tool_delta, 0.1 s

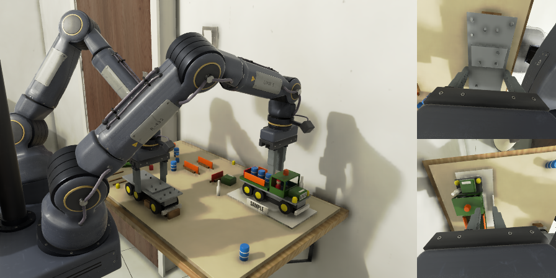R 198 376 857, 0 100 0, -74 0 -67, 26. L -164 459 907, 0 100 0, -74 0 -68, 79. Base. Camera 531, 1 33 95, 100 -2 0

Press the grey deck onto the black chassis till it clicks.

R500500500 L501500505500500500490 B500500500
